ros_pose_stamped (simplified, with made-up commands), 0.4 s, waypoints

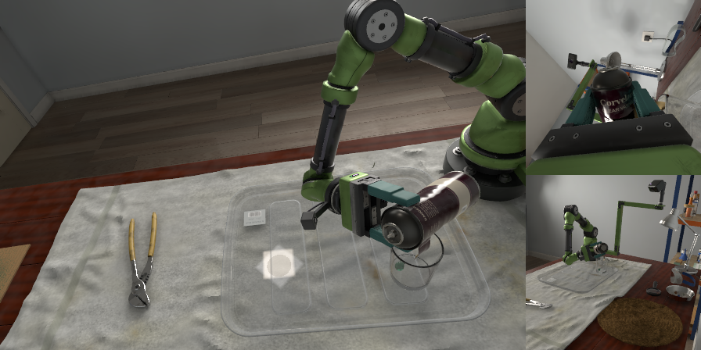R 257 234 180, -54 76 36, 3 44 -90, 64. Camera 397 540 615, 12 -71 -69, -98 1 -18
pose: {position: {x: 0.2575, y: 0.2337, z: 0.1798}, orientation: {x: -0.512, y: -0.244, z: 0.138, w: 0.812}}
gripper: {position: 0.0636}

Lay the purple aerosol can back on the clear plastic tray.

pose: {position: {x: 0.2686, y: 0.2371, z: 0.2029}, orientation: {x: -0.572, y: -0.222, z: 0.184, w: 0.768}}
gripper: {position: 0.0537}
